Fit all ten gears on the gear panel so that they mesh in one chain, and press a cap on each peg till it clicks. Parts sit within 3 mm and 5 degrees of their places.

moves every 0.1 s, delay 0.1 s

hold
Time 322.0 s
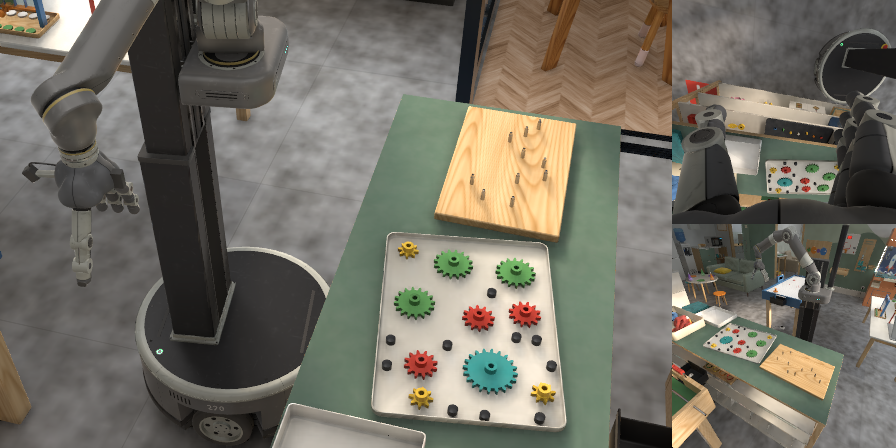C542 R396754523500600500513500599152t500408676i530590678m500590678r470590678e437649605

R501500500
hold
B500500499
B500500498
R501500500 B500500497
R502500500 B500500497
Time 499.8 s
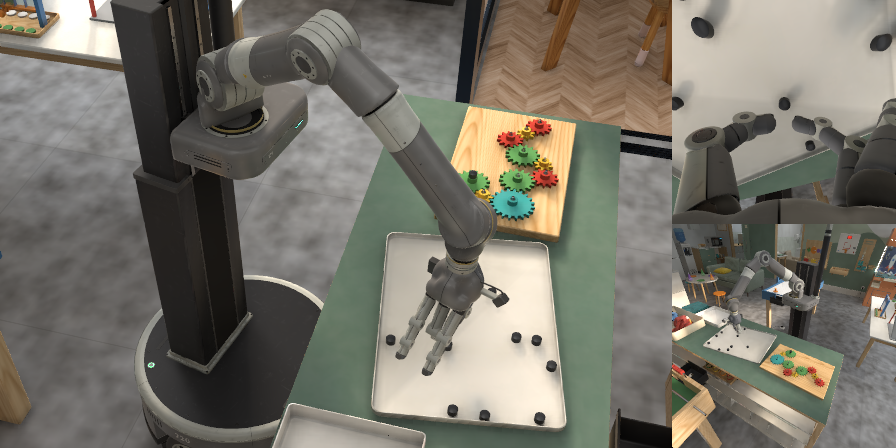C542 R555824526497600497436496423019t500478658i530624657m500520660r470624657e494689567

R501504499
hold
hold
R499500501
hold
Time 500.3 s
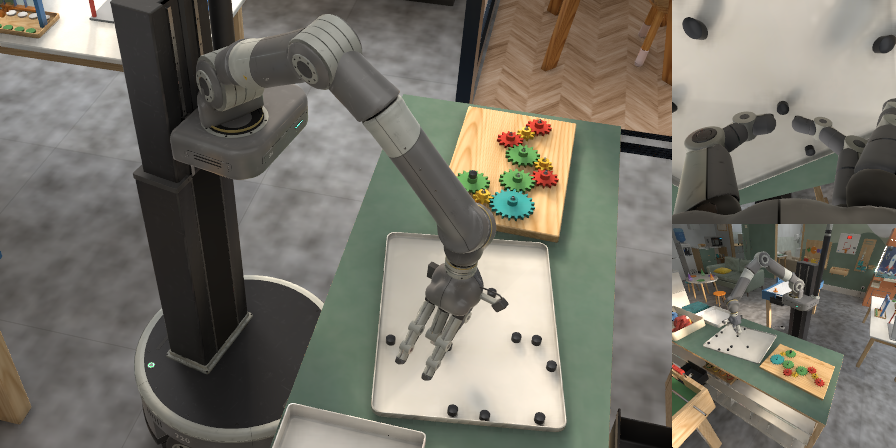C542 R555825526498600497436496423019t500478658i530624657m500520660r470624657e495689567

hold
hold
R500505500
R500511500
R500515500
R500515500
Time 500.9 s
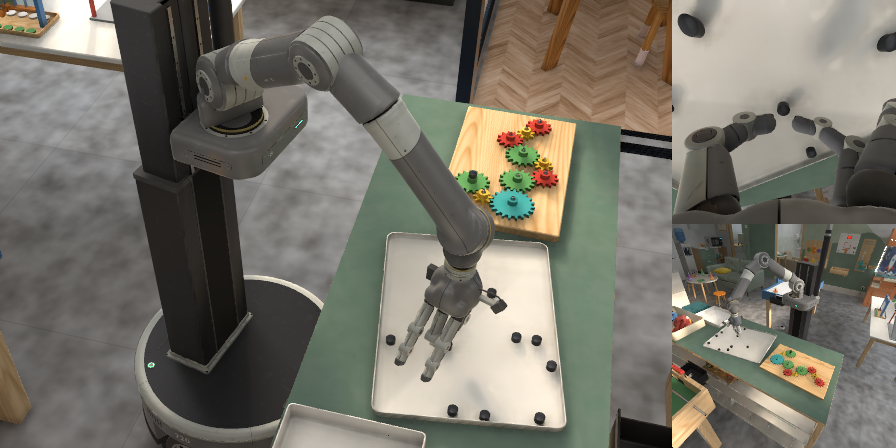C542 R555828526498600497436496423019t500478658i530624657m500520660r470624657e496692566

R499513500
R499509500
R500504500
hold
hold
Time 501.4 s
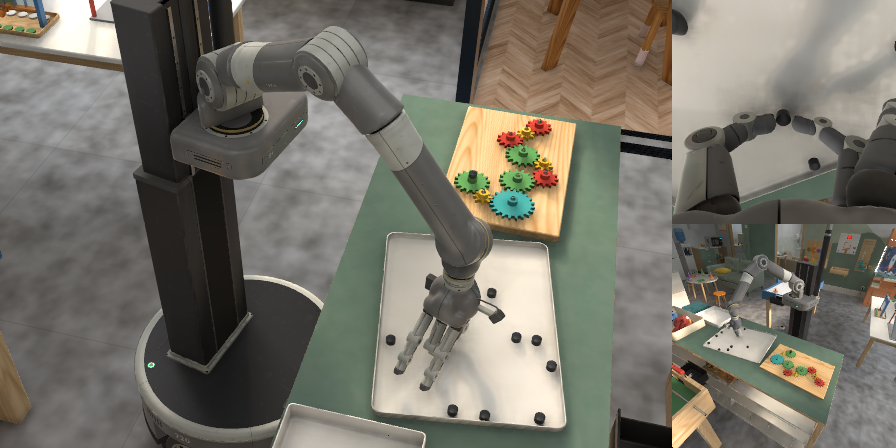C542 R555833526498600497436496423019t500478658i530624657m500520660r470624657e497694565

Rt500504500m500496500
R500501500t500505500m500495500
Rm500495500
R500501500t500504500m500495500
Rt500500499i500499500m500497498
Rt500501498i500496503m500494497r500495504
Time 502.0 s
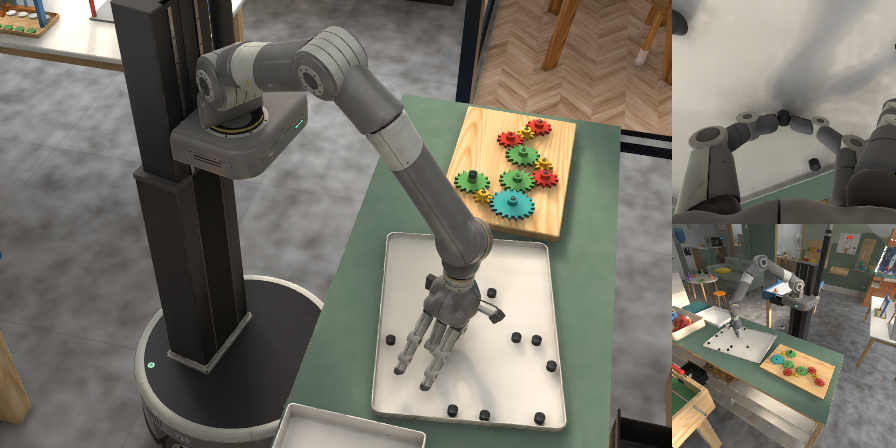C542 R555833526498600497436496423013t500481659i530624657m500517661r470624657e497694565

Ri500493506r500493506
Rt500503498i500494505r500493506
R500500501i500493505r500492506
R500495501i500492506r500492506
R500487501i500493505r500493505
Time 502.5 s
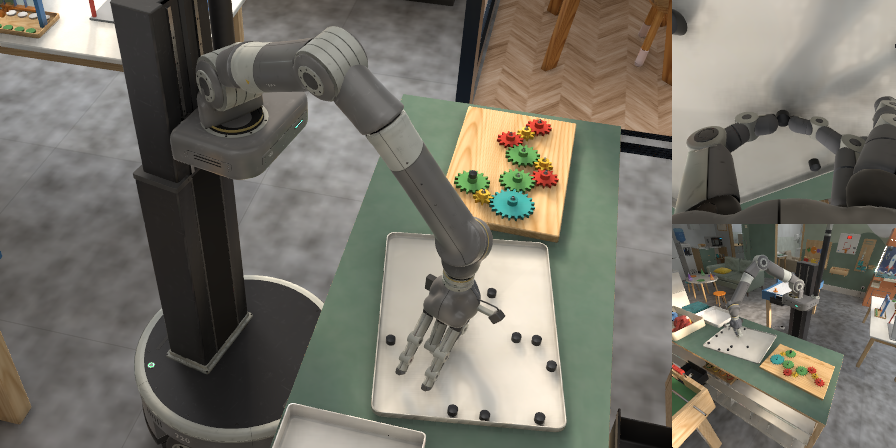C542 R555833526498600497436496423012t500481658i530616664m500516660r470616664e497694565

R501475502i500494504r500494504
R502466505
R505463518e492476514
R509465532
R512473542
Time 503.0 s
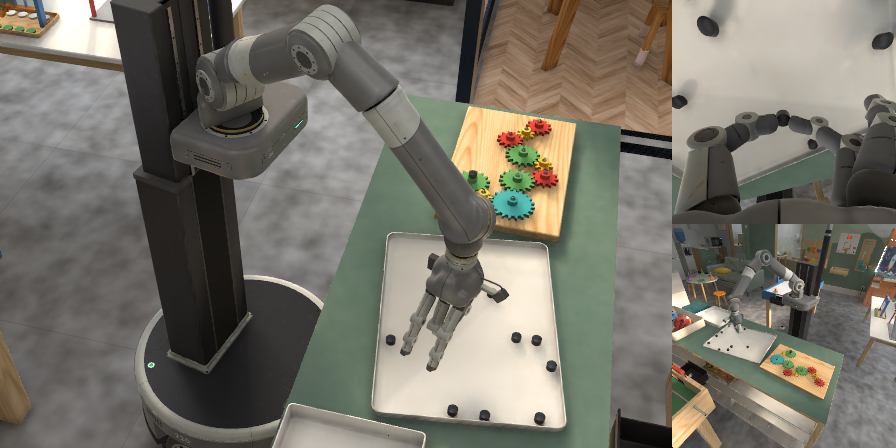C542 R557817532498600497436496423012t500481658i530609669m500516660r470609669e494682572

R515483549
R516492552
R516496553e509491521
R515498553
R515499553
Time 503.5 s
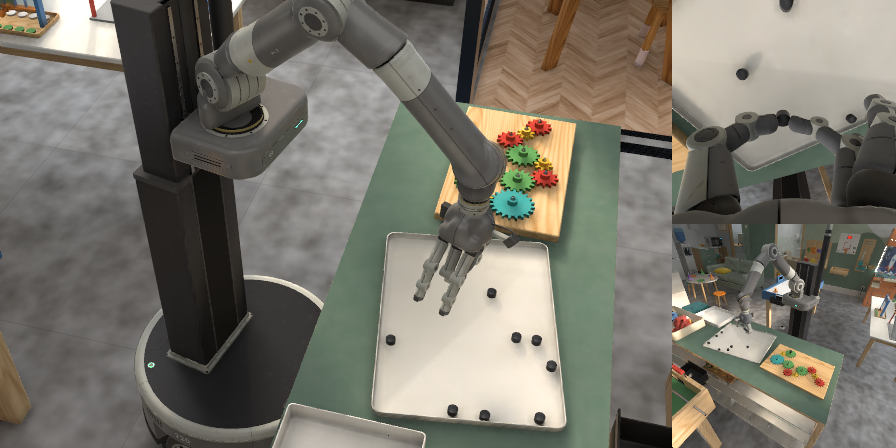C542 R565810559498600496436496423012t500481658i530609669m500516660r470609669e498674586

R515500553
R516500554
R516500553
R515500553e512501520
R515500553e512502519
